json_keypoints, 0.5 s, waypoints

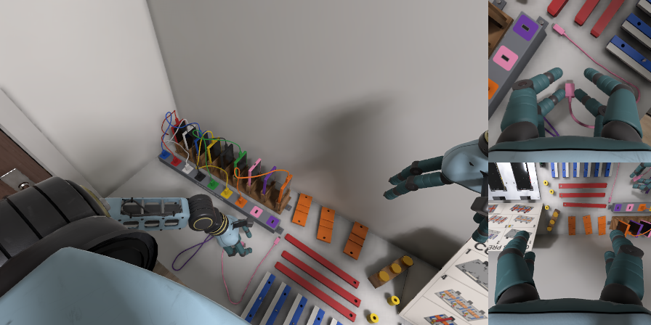R 454 -109 427, 0 0 -100, 0 100 0, 112, tips 19 -66 131, 19 66 131, -19 66 131, -19 -66 131. L 328 197 63, 27 -38 -89, -82 -58 0, 29, tips 19 28 131, 19 -18 131, -19 -14 130, -19 15 130. Base. Camera 116 45 773, 52 36 -78, 57 -82 0
{"right": {"points": [453.8, -108.7, 546.7, 453.7, -174.9, 426.8, 453.7, -43.2, 426.5], "thumb": [18.6, -65.9, 131.2], "index": [18.6, 65.7, 131.2], "middle": [-18.6, 65.7, 131.2], "ring": [-18.6, -65.7, 131.2]}, "left": {"points": [296.0, 242.4, 169.3, 307.8, 182.3, 63.1, 348.2, 210.8, 63.0], "thumb": [18.6, 28.0, 130.9], "index": [18.6, -17.7, 131.1], "middle": [-18.6, -13.8, 129.7], "ring": [-18.6, 14.9, 130.3]}, "base": [0.0, 0.0, 0.000]}

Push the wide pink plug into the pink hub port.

{"right": {"points": [453.1, -109.3, 546.9, 453.0, -175.3, 427.0, 453.0, -43.6, 426.9]}, "left": {"points": [382.1, 197.3, 194.4, 355.1, 194.3, 74.9, 403.1, 207.2, 74.0], "index": [18.6, -18.0, 131.2], "middle": [-18.6, -6.0, 127.3], "ring": [-20.6, 6.9, 127.3]}}
